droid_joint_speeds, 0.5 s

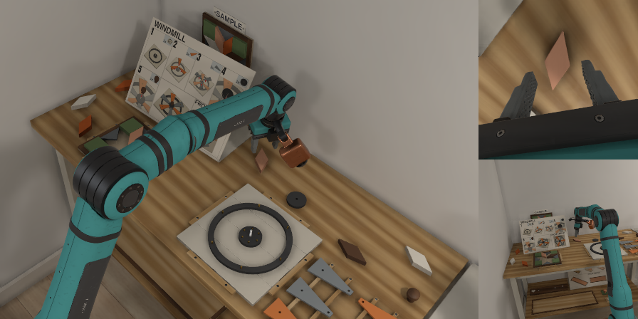R joints -12 22 80 7 73 117, 867 202 72, 4 13 -99, 96 -28 0, 58. Camera 74 -638 1176, 45 54 -71, 81 -59 7

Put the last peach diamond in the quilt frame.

[0.00, 0.01, 0.10, 0.00, -0.10, -0.01, 0.54]
